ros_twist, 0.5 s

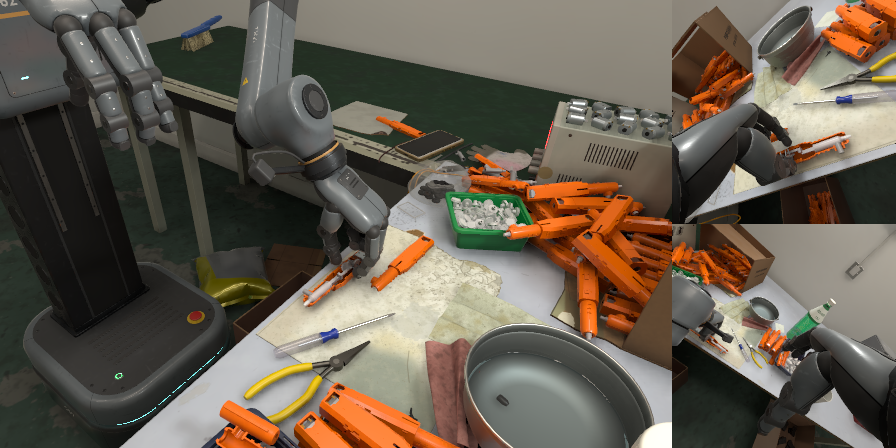R 559 -175 1036, 0 0 -100, 100 0 0, 96, tips 17 -13 122, 29 106 123, 6 107 125, -18 107 121. L 689 34 778, -10 1 -99, -97 -20 10, 10, tips 17 -28 123, 25 -65 125, 6 -44 75, -13 -40 67. Camera 956 -388 1192, -46 67 -57, 82 58 2

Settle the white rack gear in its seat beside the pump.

right_twist: {linear: {x: 0.000, y: 0.000, z: 0.000}, angular: {x: 0.00, y: 0.00, z: 0.00}}
right_gripper: {position: 0.096}
right_thumb: {thumb_x: 0.000, thumb_y: 0.000, thumb_z: 0.000}
right_index: {index_x: 0.000, index_y: 0.000, index_z: 0.000}
right_middle: {middle_x: 0.000, middle_y: 0.000, middle_z: 0.000}
right_ring: {ring_x: 0.000, ring_y: 0.000, ring_z: 0.000}
left_twist: {linear: {x: 0.000, y: 0.000, z: 0.000}, angular: {x: 0.00, y: 0.00, z: 0.00}}
left_gripper: {position: 0.000}
left_thumb: {thumb_x: 0.000, thumb_y: -0.016, thumb_z: 0.000}
left_index: {index_x: 0.000, index_y: 0.015, index_z: 0.000}
left_middle: {middle_x: 0.000, middle_y: 0.000, middle_z: 0.000}
left_ring: {ring_x: 0.000, ring_y: 0.000, ring_z: 0.000}
